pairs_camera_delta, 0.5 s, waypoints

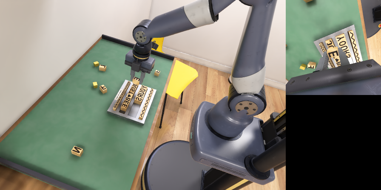R -26 -70 788, -15 66 73, 91 38 -16, 31. Base. Camera 627, 15 -67 -73

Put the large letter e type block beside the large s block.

position x=+5 y=+84 z=-41 rotation rx=+0.4 ry=-3.8 rz=-4.0 grip=-9 | base forward=+0 left=+0 turn_left=+0.0
